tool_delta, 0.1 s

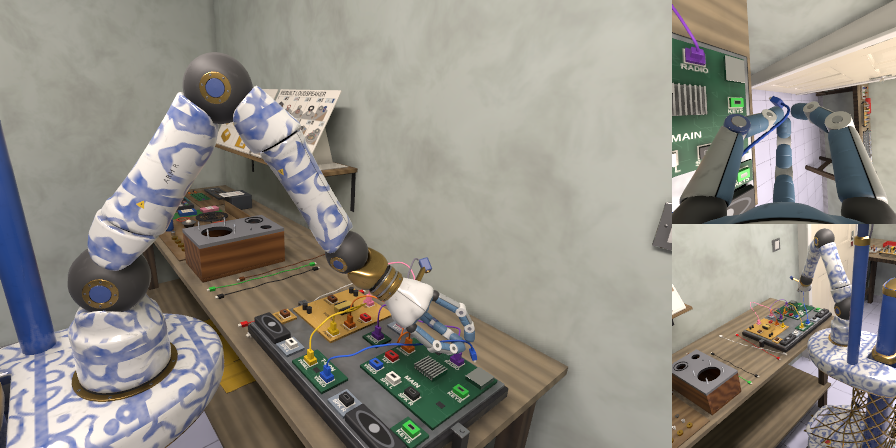R 225 405 560, 80 58 -18, 9 -41 -91, 7, tips 0 -9 147, 15 9 147, -6 3 146. Base. Camera 588, 1 33 95, 100 -2 0

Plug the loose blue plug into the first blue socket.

R505504509512507490499t500500500i500500500m501500500 B500500500
